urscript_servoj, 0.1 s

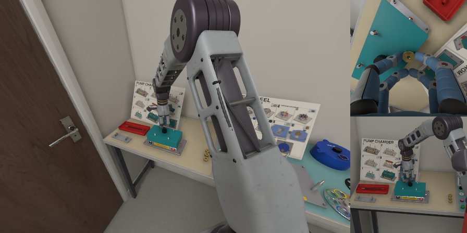R joints -4 35 93 0 51 8, 877 43 99, 1 0 -100, 100 -6 1, 22, tips 18 -19 147, 18 19 147, -18 6 143, -18 -7 142. Torso joints 410. Base. Head -18 33. Camera 297 162 541, 80 -26 -54, -31 -95 0
servoj([-0.0740, 0.6113, 1.6318, -0.0058, 0.8930, 0.1383])
rq_move(211)
set_thumb([0.018, -0.019, 0.147])
set_index([0.018, 0.019, 0.147])
set_middle([-0.018, 0.006, 0.143])
set_ring([-0.018, -0.007, 0.142])
set_torso([0.410])
set_base([0.000, 0.000, 0.0000])
set_head([-0.3186, 0.5739])

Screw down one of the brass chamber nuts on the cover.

servoj([-0.0740, 0.6116, 1.6312, -0.0055, 0.8930, 0.1441])
rq_move(208)
set_thumb([0.018, -0.020, 0.147])
set_index([0.018, 0.020, 0.146])
set_middle([-0.018, 0.008, 0.143])
set_ring([-0.018, -0.009, 0.142])
set_base([0.000, 0.000, 0.0007])
set_head([-0.3163, 0.5740])
